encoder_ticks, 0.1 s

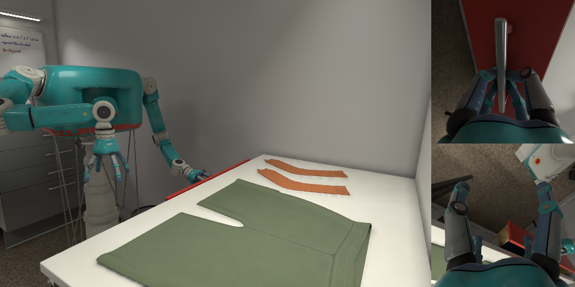R joints 60 41 -58 99 71 -95 -25, 453 -170 875, 0 0 -100, 0 100 0, 126, tips 0 -73 123, 72 0 123, 0 72 123, -72 0 123. L joints -3 19 -24 84 -72 -28 -38, 488 315 704, 95 14 -27, 8 73 68, 0, tips 0 7 119, 5 0 122, 0 -6 122, -3 0 121. Torso joints 452. Base. Camera 1304 -584 1177, -65 73 -21, 75 66 2
2731,2516,1384,3180,2857,971,1760,126,0,-73,123,72,0,123,0,72,123,-72,0,123,2019,2264,1772,3008,1230,1727,1611,0,0,7,119,5,0,122,0,-6,122,-3,0,121,452,0,0,2048

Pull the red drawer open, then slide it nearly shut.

2730,2518,1384,3182,2856,971,1762,126,0,-73,123,72,0,123,0,72,123,-72,0,123,1976,2267,1765,3053,1215,1715,1610,0,0,-11,105,-27,0,91,0,27,90,27,0,92,452,0,0,2048
